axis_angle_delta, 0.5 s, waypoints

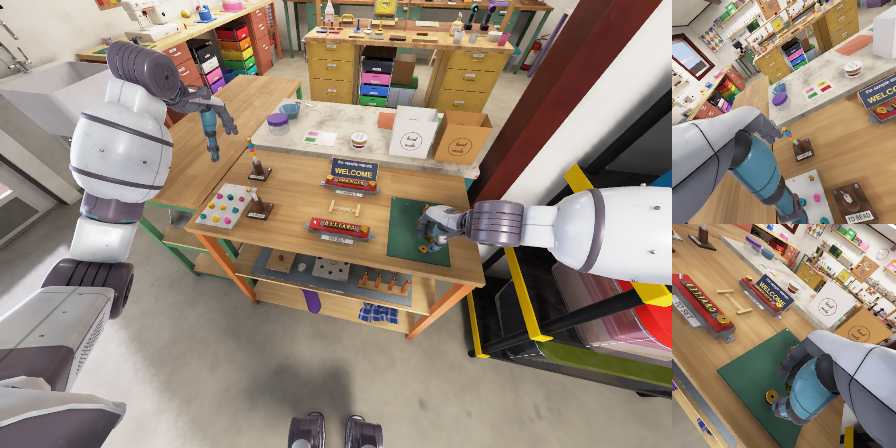R 569 -256 909, 0 -1 -100, 99 16 0, 31, tips 21 32 153, 34 83 154, 9 84 155. L 763 381 1099, 0 0 -100, -100 0 0, 119, tips 21 13 152, 30 -130 154, 6 -130 154. Base. Camera 167 4 1478, 62 4 -79, 6 -100 0

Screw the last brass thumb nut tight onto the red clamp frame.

right position: -0.2 0.1 -4.2; rotation: 0.91 0.23 -0.35 0.6; thumb: 0.0 0.0 0.0; index: 0.0 0.0 0.0; middle: 0.0 0.0 0.0
left position: 0.0 0.0 0.0; rotation: 0.55 0.83 0.03 0.1
base: 0.0 0.0 0.0
